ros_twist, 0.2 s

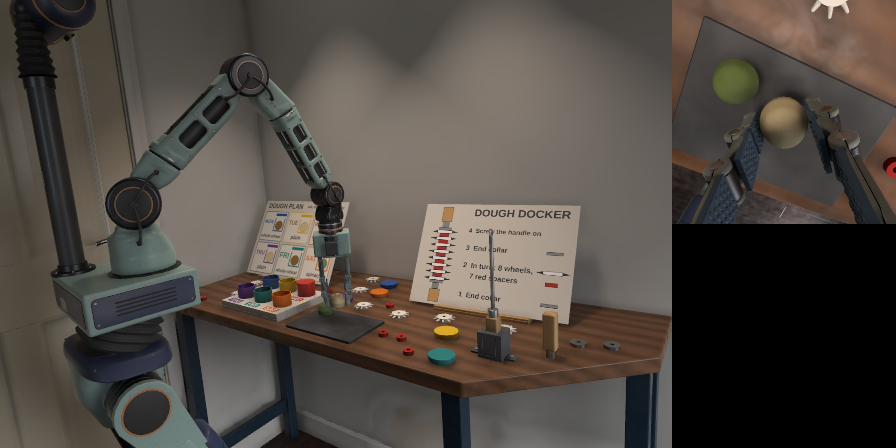R 478 -104 67, 1 0 -100, 74 -67 1, 40. Base. Camera -298 -1020 472, 65 74 -17, 74 -66 -8

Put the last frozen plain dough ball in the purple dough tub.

twist: {linear: {x: -0.026, y: 0.141, z: 0.134}, angular: {x: 0.01, y: 0.01, z: 0.02}}
gripper: {position: 0.040}
cmd_vel: {linear: {x: 0.000, y: 0.000}, angular: {z: 0.00}}
